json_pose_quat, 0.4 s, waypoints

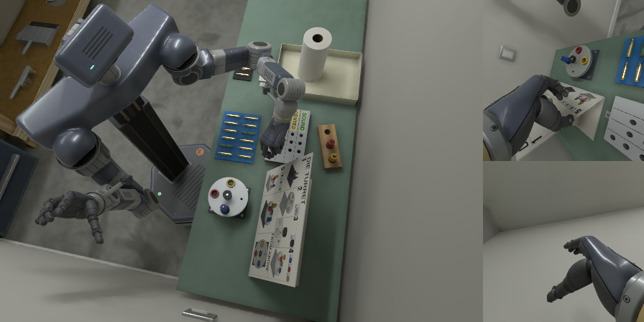R 350 -303 617, 82 -26 50, -52 -1 85, 96, tips 15 -12 123, 21 106 124, 4 106 125, -13 107 122, -28 104 102. L 467 235 221, 34 0 -94, 11 99 3, 40, tips 15 -19 124, 24 -74 126, 7 -74 125, -10 -40 66, -21 -39 59. Base. Camera 700 -117 1271, -26 21 -94, 75 66 -6
{"right": {"position": [0.350, -0.303, 0.617], "rotation": [0.654, 0.424, 0.261, 0.570], "gripper": 0.096, "thumb": [0.015, -0.012, 0.123], "index": [0.021, 0.106, 0.124], "middle": [0.004, 0.106, 0.125], "ring": [-0.013, 0.107, 0.122], "little": [-0.028, 0.104, 0.102]}, "left": {"position": [0.467, 0.235, 0.221], "rotation": [0.172, 0.057, 0.983, 0.008], "gripper": 0.040, "thumb": [0.015, -0.019, 0.124], "index": [0.024, -0.074, 0.126], "middle": [0.007, -0.074, 0.125], "ring": [-0.010, -0.040, 0.066], "little": [-0.021, -0.039, 0.059]}, "base": [0.000, 0.000, 0.000]}

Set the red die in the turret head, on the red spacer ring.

{"right": {"position": [0.350, -0.302, 0.617], "rotation": [0.653, 0.424, 0.261, 0.570]}, "left": {"position": [0.516, 0.373, 0.198], "rotation": [0.119, -0.156, 0.980, -0.020], "index": [0.024, -0.075, 0.126], "ring": [-0.010, -0.040, 0.065]}}
